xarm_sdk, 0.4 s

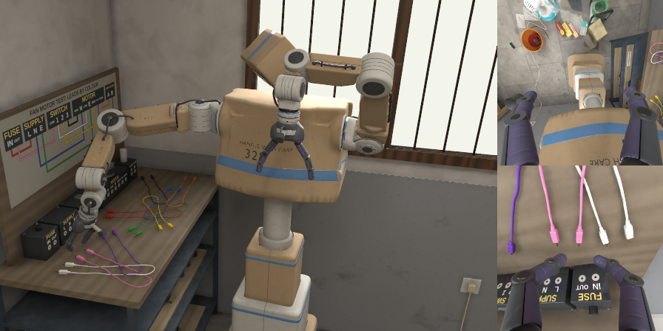R 273 -642 66, -10 -42 -90, 98 -22 -1, 39, tips 0 -28 146, 0 28 147. L 275 69 452, 0 0 -100, 0 -100 0, 126, tips 0 75 146, 0 -74 147. Base. Camera 1493 312 981, -89 -25 -38, -29 96 3
right.set_servo_cartesian([272.8, -642.1, 66.0, -179.7, 25.2, 77.7])
right.set_gripper_position(265)
right.move_thumb(0.0, -28.2, 146.0)
right.move_index(0.0, 27.7, 146.6)
left.set_servo_cartesian([275.4, 69.1, 452.4, -179.9, 0.1, 0.1])
left.set_gripper_position(850)
left.move_thumb(0.0, 74.6, 146.0)
left.move_index(0.0, -74.0, 146.6)
base.move(0.0, 0.0, 0.0)

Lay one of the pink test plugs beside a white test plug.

right.set_servo_cartesian([274.4, -640.8, 56.2, -180.2, 24.8, 77.0])
right.set_gripper_position(198)
right.move_thumb(0.0, -23.2, 146.0)
right.move_index(0.0, 22.7, 146.6)
left.set_servo_cartesian([275.4, 68.9, 452.3, -180.0, 0.1, 0.1])
